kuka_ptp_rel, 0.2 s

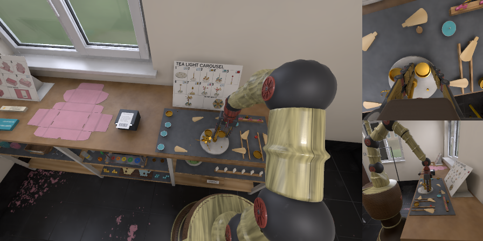R joints 5 10 38 99 0 32 11, 527 -39 49, 1 0 -100, -26 -96 0, 51. Torso joints 185. Base. Camera 49 193 865, 57 1 -82, 2 -100 0

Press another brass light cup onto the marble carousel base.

GRIP(59.0)
